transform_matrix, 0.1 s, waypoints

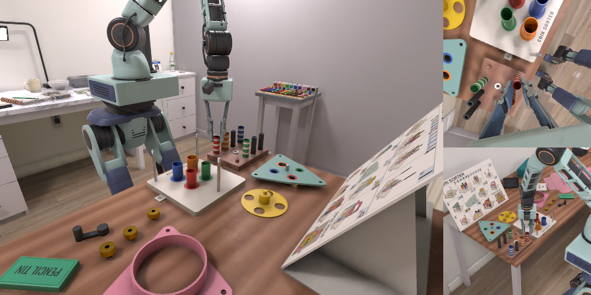R 398 66 866, 0 0 -100, -79 -61 0, 21. Base. Camera 895 -495 1153, -59 70 -40, 76 65 2
matrix: 0.615 -0.789 0.001 0.398 -0.789 -0.615 -0.002 0.066 0.002 0.001 -1.000 0.866; gripper: 0.021
base: 0.000 0.000 0.000

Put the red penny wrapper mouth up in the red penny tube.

matrix: 0.618 -0.786 0.002 0.398 -0.786 -0.618 -0.008 0.066 0.008 0.004 -1.000 0.867; gripper: 0.016
